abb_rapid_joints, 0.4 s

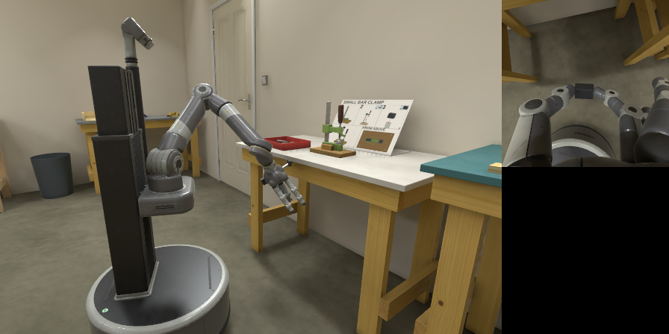R joints -61 46 -75 131 -67 -59 -160, 582 37 590, 46 17 -87, 19 -98 -9, 31, tips 0 -31 178, 30 117 163, 0 24 178, -30 118 162. Torso joints 402. Base. Camera 215 -1114 1043, 17 95 -25, 98 -18 -1
MoveAbsJ [-61.3,46.2,-75.0,130.6,-67.3,-59.4,-159.9], vmax, fine, tool0;
g_MoveTo 31.4;
Set_thumb [0.0,-30.9,178.1];
Set_index [30.3,116.8,162.7];
Set_middle [0.0,23.8,178.1];
Set_ring [-30.3,117.8,162.3];
Set_torso [402.2];
Set_base [0.0,0.0,0.0];

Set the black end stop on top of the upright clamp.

MoveAbsJ [-60.4,47.1,-73.5,130.8,-65.4,-59.4,-161.3], vmax, fine, tool0;
g_MoveTo 16.4;
Set_thumb [0.0,-24.5,176.9];
Set_index [30.3,116.9,162.6];
Set_middle [0.0,13.4,175.2];
Set_ring [-30.3,117.9,162.2];
Set_torso [443.9];
Set_base [-0.2,0.0,0.0];
